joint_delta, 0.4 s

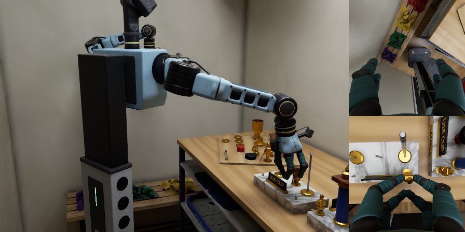R joints 87 141 -104 98 -89 63 -103, 106 -679 119, 16 -12 -98, -52 -86 2, 14, tips 20 -11 129, 19 19 131, -19 3 130, -19 -6 130. L joints 117 66 -90 122 -68 105 -32, 368 240 343, 0 0 -100, 0 -100 0, 112, tips 19 66 131, 19 -66 131, -19 -66 131, -19 66 131. Torso joints 786. Base. Camera -836 -1069 534, 71 67 -23, 68 -73 -1

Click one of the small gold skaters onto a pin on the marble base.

R516495465463499475462486t499531480i500450455m500455449r500545450 L499500499501499499500500 B500500500
